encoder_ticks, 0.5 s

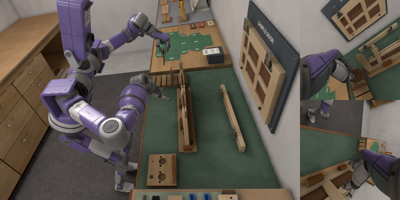R joints 116 43 -88 126 70 -57 -50, 475 -17 179, 72 3 -69, -42 82 -40, 61, tips 14 9 124, 24 84 125, 6 85 125, -10 40 66. L joints 107 60 -47 122 69 -105 53, 481 245 309, -3 4 -100, -100 -6 3, 1, tips 15 -37 124, 24 -52 126, 6 -54 125, -10 -42 56. Torso joints 389. Base. Camera 592 -816 908, -18 72 -67, 98 7 -19
3373,2536,1047,3482,2844,1395,1476,61,14,9,124,24,84,125,6,85,125,-10,40,66,3269,2730,1519,3440,2833,857,2647,1,15,-37,124,24,-52,126,6,-54,125,-10,-42,56,389,0,0,2048

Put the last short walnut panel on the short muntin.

3378,2535,1043,3481,2847,1397,1477,61,15,9,125,24,85,125,6,84,125,-10,41,65,3498,2555,1293,3244,2831,934,2678,0,17,-53,118,22,-43,122,5,-47,121,-10,-42,57,388,0,0,2048
